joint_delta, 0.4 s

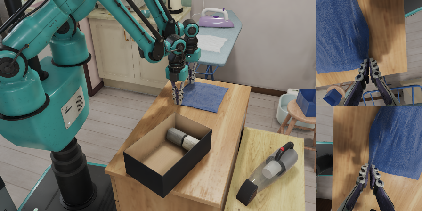R joints -37 56 145 -2 88 -42, 506 171 21, 4 -1 -100, 98 -18 4, 4. L joints 20 51 153 1 88 -120, 538 354 20, 4 -1 -100, -98 19 -4, 2. Torso joints 166. Camera 670 -848 715, -20 80 -57, 98 22 -4

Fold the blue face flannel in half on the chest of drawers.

R501487506516520498502 L496488505488520504498
